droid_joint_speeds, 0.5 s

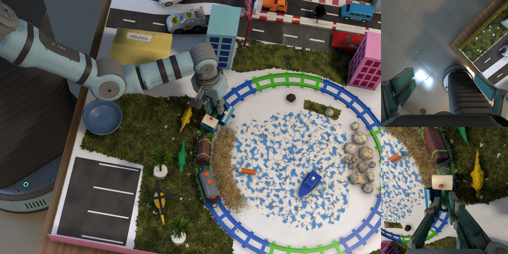R joints 39 34 55 16 -89 -45, 461 -513 62, 10 -22 -97, -42 88 -24, 17. L joints 70 0 45 0 -115 0, 553 212 219, 0 0 -100, 0 -100 0, 120. Torso joints 357. Camera -81 -1031 1653, 26 29 -92, 81 -58 4

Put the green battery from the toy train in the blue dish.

[0.05, -0.03, -0.19, -0.02, 0.13, -0.05, 0.86, 0.02, -0.01, -0.04, -0.01, 0.02, 0.00, 0.00, 0.000]
